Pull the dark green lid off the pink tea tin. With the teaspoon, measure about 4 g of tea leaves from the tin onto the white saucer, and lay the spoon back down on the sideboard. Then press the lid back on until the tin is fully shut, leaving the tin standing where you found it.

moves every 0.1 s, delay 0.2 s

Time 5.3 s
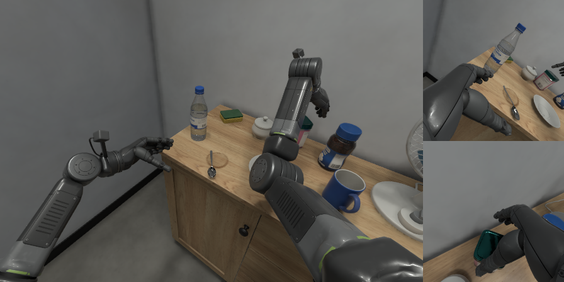C539 R587585411496591542600500508096t515488623i521606624m504606625r487607622l472604602e539586327 L470603361593535510510500401096t515512623i521394624m504394625r487393622l472396602e416605256

hold
R500496499501500500500e507501500
R502494501503501500500e517504500
R503494502504501500500e530507499
R502497502e539508497
R500502500501499500500e544508494
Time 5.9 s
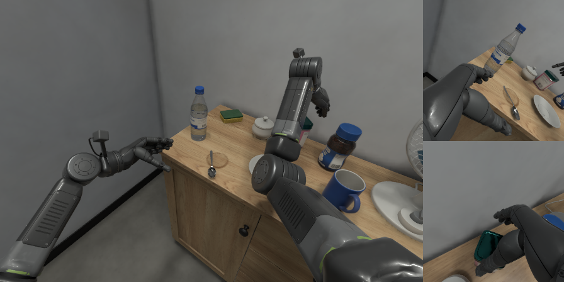C539 R588584412497590544600500507096t515488623i521606624m504606625r487607622l472604602e545588327 L470603361593534510510500401096t515512623i521394624m504394625r487393622l472396602e416605256

R499507497499499500500e543506493
R499510495497499500500e537503493
R499510495496499500500e526501495
Re514500497
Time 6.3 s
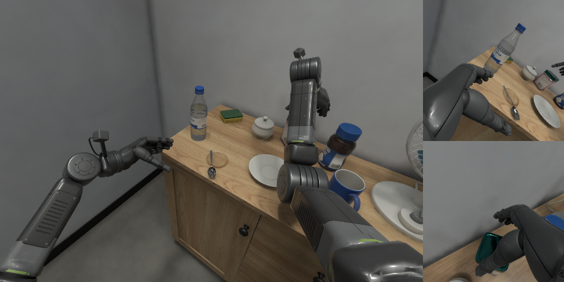C539 R588586412497589545600499508096t515488623i521606624m504606625r487607622l472604602e561590324 L470603361593535509510500401096t515512623i521394624m504394625r487393622l472396602e416605256

R499501497
hold
hold
R500498499
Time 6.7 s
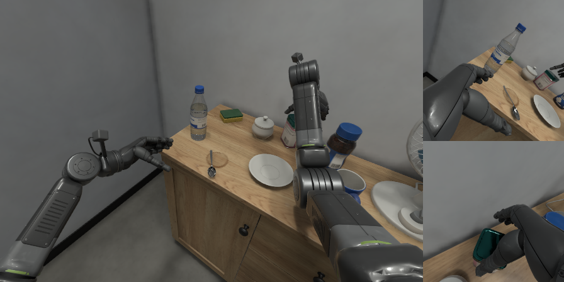C539 R588588411497591542600500508096t515488623i521606624m504606625r487607622l472604602e564590323 L470603361593535509510500401096t515512623i521394624m504394625r487393622l472396602e416605256

hold
Re513495498
Re525491497
Re531488495
R500499498e529486496
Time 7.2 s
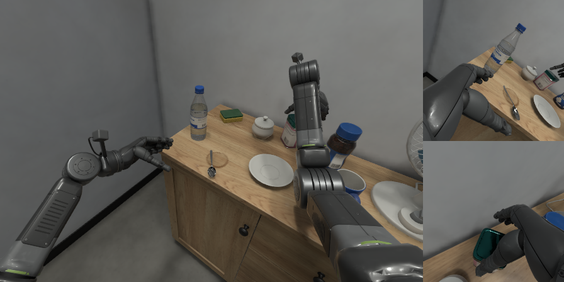C539 R587588411497591542600500508096t515488623i521606624m504606625r487607622l472604602e566590323 L470603361593535509510500401096t515512623i521394624m504394625r487393622l472396602e416605256

Re528484496
Re527482496
Re525481496
Re523479496
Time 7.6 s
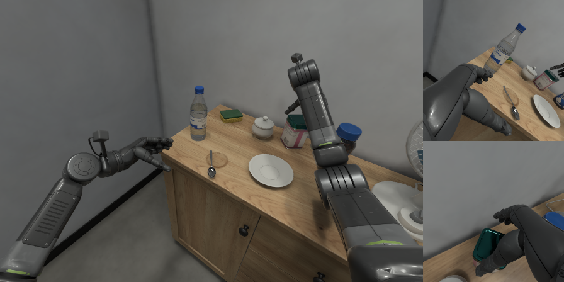C539 R588588411497591542600499508096t515488623i521606624m504606625r487607622l472604602e580583321 L470603361593534509510500401096t515512623i521394624m504394625r487393622l472396602e416605256

Re520478496
Re518478496
Re516478496
Re513478497
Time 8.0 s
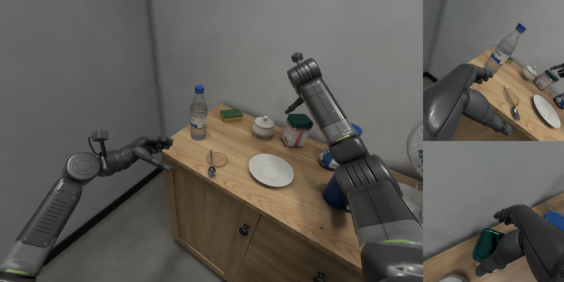C539 R588588411497591542600499508096t515488623i521606624m504606625r487607622l472604602e588575319 L470602361593535509510500401096t515512623i521394624m504394625r487393622l472396602e416605256

Re511479497
Re510479497
Re508480498
Re506481499
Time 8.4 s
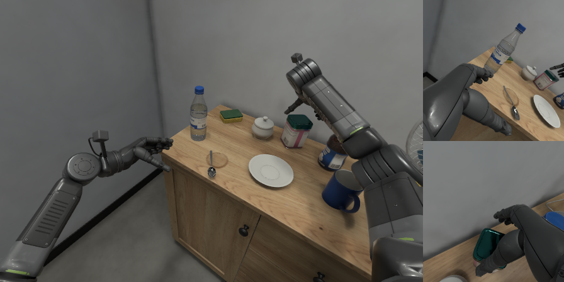C539 R588588411497591542600500508096t515488623i521606624m504606625r487607622l472604602e593567318 L470603361593535509510500401096t515512623i521394624m504394625r487393622l472396602e416605256

hold
hold
hold
hold
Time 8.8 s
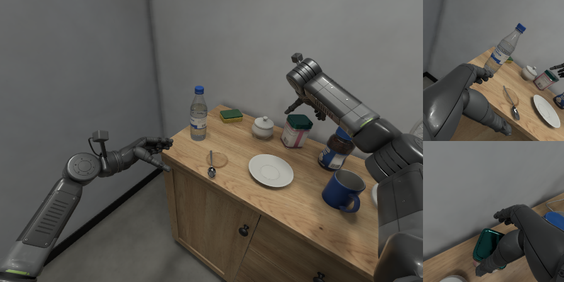C539 R588588411497591542600500508096t515488623i521606624m504606625r487607622l472604602e595562318 L470603361593534509510500401096t515512623i521394624m504394625r487393622l472396602e416605256

R499504498
R499510498
R499517499500500501500
R499520499
R499521499
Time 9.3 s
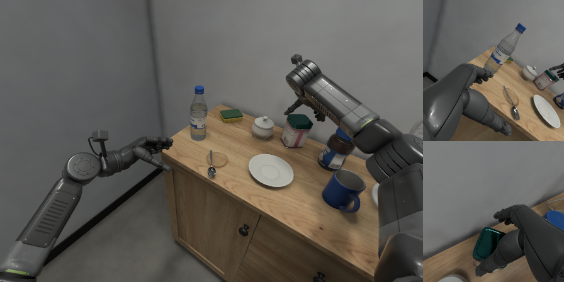C539 R587591411497591542600500508096t515488623i521606624m504606625r487607622l472604602e595563317 L470603361593535510510500401096t515512623i521394624m504394625r487393622l472396602e416605256

R499519498
R499515499
R500511499
R500506499
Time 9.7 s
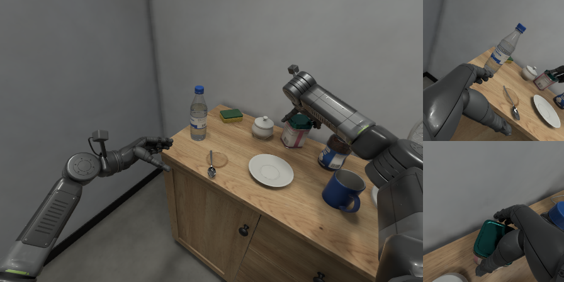C539 R587598411496591542600501508096t515488623i521606624m504606625r487607622l472604602e595565317 L470603361593535509510500401096t515512623i521394624m504394625r487393622l472396602e416605256

R500502498
hold
hold
hold
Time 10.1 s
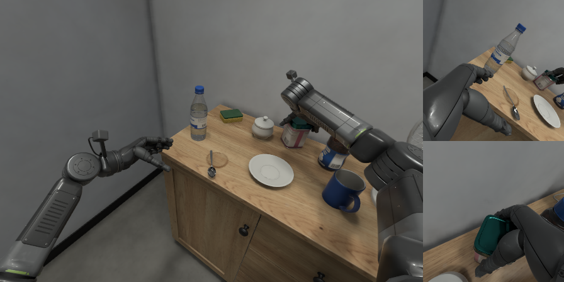C539 R587602411496591542600501508096t516487623i521606624m504606625r487607622l472604602e596566316 L470603361593535509510500401096t515512623i521394624m504394625r487393622l472396602e416605256

Ri500495501m500495500r500495500l500497502
hold
Ri500495501m500495500r500495500l500497502
Ri500494500m500495500r500495500l500496502
Rm500495500r500495500
Ri500496500m500495500r500495500l500497501
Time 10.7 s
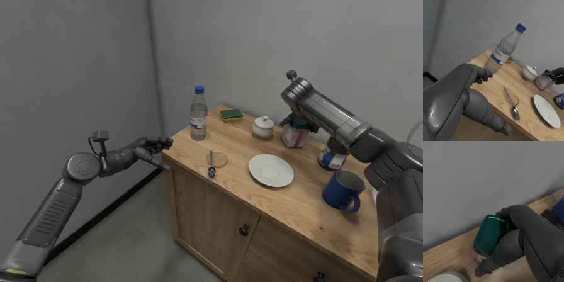C539 R587602411496591542600501508096t516487623i521600625m504601625r488601622l472601604e596566316 L470603361593535509510500401096t515512623i521394624m504394625r487393622l472396602e416605256

Ri500495500m500495500r500495500
Ri500495500m500495500r500495500
Ri500495500m500495500r500495500l500496502
Ri500495500m500495500r500495500l501491504
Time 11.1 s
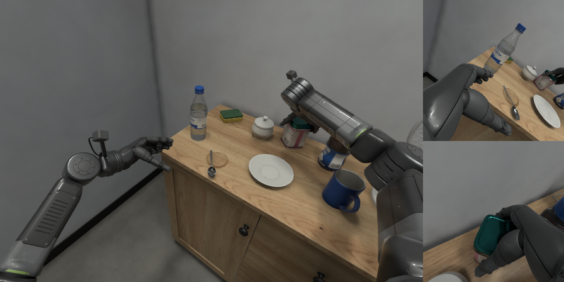C539 R587602411496591542600501508091t516487623i521592625m504594625r488593622l472597606e596566316 L470603361593535509510500401096t515512623i521394624m504394625r487393622l472396602e416605256

Ri501500500m500495500r500495500l501486503
Ri500501500m500495500r500495500l501490502
Rm500499500r500499500
Rt499518504i499490500m500497499r500498500l500501500
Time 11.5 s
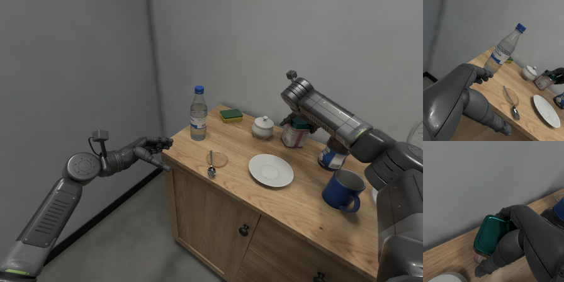C539 R587602411496591542600501508088t516486623i521590625m504588625r488588622l473584609e596566316 L470603361593535509510500401096t515512623i521394624m504394625r487393622l472396602e416605256

Rt500537505i499481499m500492499r500496500l499500500
Rt501549502i499475498m500487499r500494500l500498500
R500496499t501544501m500486498r500492500
R500491499t500541500i500475498e500495501
